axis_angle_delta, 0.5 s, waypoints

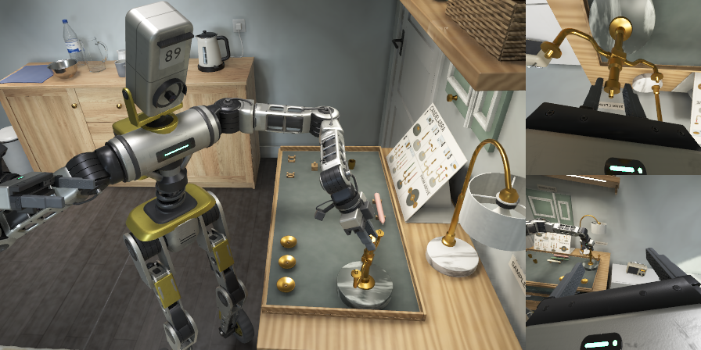R 260 -298 521, 69 72 -7, 69 -63 36, 110. L 571 286 214, 45 25 -86, -50 87 0, 36. Base. Camera 992 -391 983, -64 50 -58, 64 76 -6

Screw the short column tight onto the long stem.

right position: 0.0 0.0 0.0
left position: -0.2 -0.2 -0.4; rotation: -0.47 0.36 0.81 53.2
